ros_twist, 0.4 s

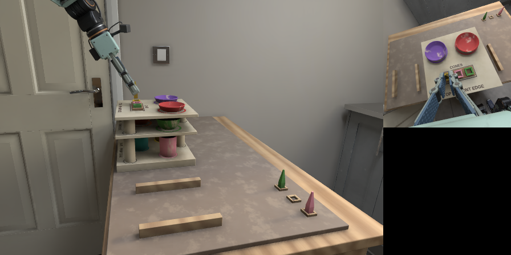R 501 312 238, 50 -3 -87, -6 -100 0, 12. Base. Camera 434 -541 366, 29 91 -30, 95 -30 2

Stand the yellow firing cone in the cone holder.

twist: {linear: {x: 0.006, y: -0.003, z: -0.032}, angular: {x: 0.00, y: 0.00, z: 0.00}}
gripper: {position: 0.008}
cmd_vel: {linear: {x: 0.000, y: 0.000}, angular: {z: 0.000}}
